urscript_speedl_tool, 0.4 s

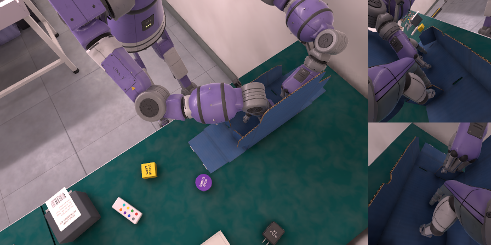R 173 803 338, -24 97 -9, 91 26 33, 35, tips 15 13 124, 14 83 125, 6 43 74, -10 40 66. L 299 783 404, 10 98 -15, 83 1 56, 0, tips 16 -42 122, 17 -54 124, 6 -45 63, -10 -43 56. Base. Camera 830, -10 92 38, 99 10 0

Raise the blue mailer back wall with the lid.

speedl(in_tool([0.000, -0.060, -0.136, -0.02, 0.01, 0.06]), a=5) # right
rq_move(73) # right
set_thumb([0.000, -0.043, 0.000]) # right
set_index([0.002, 0.001, 0.004]) # right
set_middle([0.000, 0.000, 0.000]) # right
set_ring([0.000, 0.000, 0.000]) # right
speedl(in_tool([-0.001, 0.000, 0.012, -0.01, 0.24, 0.00]), a=5) # left
rq_move(255) # left
set_thumb([0.000, 0.000, 0.000]) # left
set_index([0.000, 0.000, 0.000]) # left
set_middle([0.000, 0.000, 0.000]) # left
set_ring([0.000, 0.000, 0.000]) # left
set_base([0.000, 0.000, 0.000])
